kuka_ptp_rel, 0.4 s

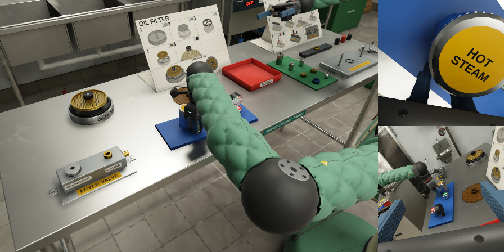R joints -30 122 41 124 39 24 -87, 656 -128 280, 27 96 -7, 91 -28 -31, 110. L joints -42 116 47 118 -73 83 51, 648 394 26, 0 0 -100, 11 -99 0, 25. Torso joints 468. Base. Camera 221 1031 657, 46 -63 -63, -80 -59 1

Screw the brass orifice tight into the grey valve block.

L: PTP_REL {A1 1.10, A2 0.22, A3 0.26, A4 -0.41, A5 1.05, A6 1.01, A7 -0.28}
L: GRIP(0.0)
